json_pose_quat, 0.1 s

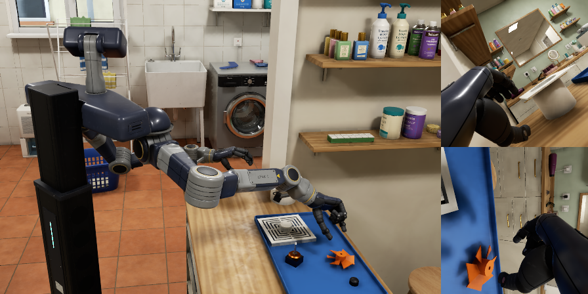R 382 -711 91, -11 -64 -76, 99 -17 0, 35, tips 15 12 125, 15 82 126, 6 43 75, -10 40 66, -21 39 60. L 559 -212 93, 34 -75 -57, -24 52 -82, 54, tips 15 -13 124, 21 -81 125, 4 -81 125, -12 -82 122, -27 -84 109. Base. Camera -729 -1178 815, 71 60 -37, 65 -76 2
{"right": {"position": [0.382, -0.711, 0.091], "rotation": [0.221, 0.718, 0.605, -0.264], "gripper": 0.035, "thumb": [0.015, 0.012, 0.125], "index": [0.015, 0.082, 0.126], "middle": [0.006, 0.043, 0.075], "ring": [-0.010, 0.040, 0.066], "little": [-0.021, 0.039, 0.060]}, "left": {"position": [0.559, -0.212, 0.093], "rotation": [0.097, -0.188, 0.867, -0.452], "gripper": 0.054, "thumb": [0.015, -0.013, 0.124], "index": [0.021, -0.081, 0.125], "middle": [0.004, -0.081, 0.125], "ring": [-0.012, -0.082, 0.122], "little": [-0.027, -0.084, 0.109]}, "base": [0.000, 0.000, 0.000]}

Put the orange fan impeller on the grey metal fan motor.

{"right": {"position": [0.378, -0.728, 0.079], "rotation": [0.230, 0.714, 0.604, -0.270], "middle": [0.006, 0.044, 0.074], "ring": [-0.010, 0.041, 0.066]}, "left": {"position": [0.558, -0.212, 0.094], "rotation": [0.098, -0.188, 0.868, -0.450], "thumb": [0.015, -0.012, 0.124], "middle": [0.004, -0.082, 0.125], "little": [-0.027, -0.085, 0.109]}}
